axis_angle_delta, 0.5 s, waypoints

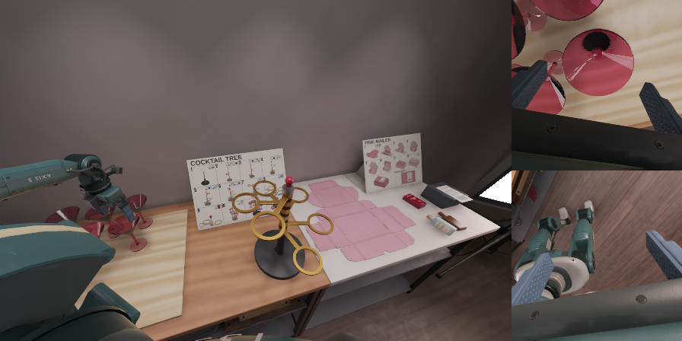R 215 -250 472, 0 0 -100, 0 -100 0, 110. L 271 651 193, 1 0 -100, 16 -99 0, 110. Base. Head 25 34. Camera 109 38 660, 75 35 -56, 43 -90 0

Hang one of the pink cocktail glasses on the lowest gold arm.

right position: 0.0 0.0 0.0
left position: 0.0 -0.2 -4.1; rotation: 0.91 0.20 -0.35 0.2
base: 0.0 0.0 0.0
